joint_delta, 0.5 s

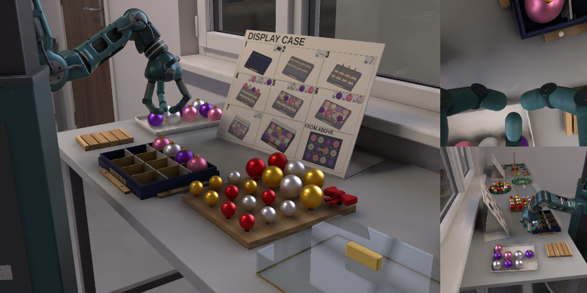R joints 49 5 110 -33 -90 -132, 264 -311 79, -2 -1 -100, 26 96 -1, 17, tips 0 -17 136, 15 9 136, -15 8 136. Torso joints 713. Base. Camera -1078 -404 449, 94 -3 -33, -4 -100 -3

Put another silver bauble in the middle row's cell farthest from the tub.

R377663270466491639499t500500500i500500500m500500500 B500500500
